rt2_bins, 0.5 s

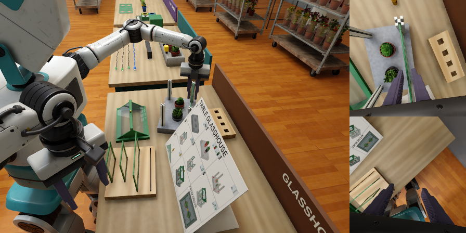R 301 -209 302, 0 0 -100, -57 -82 0, 72. L 515 413 164, 0 0 -100, 100 1 0, 22. Base. Camera 522 -442 768, -8 75 -66, 99 13 3

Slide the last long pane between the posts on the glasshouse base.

0 128 128 128 128 128 128 111 112 89 167 128 128 128 187 128 128 128
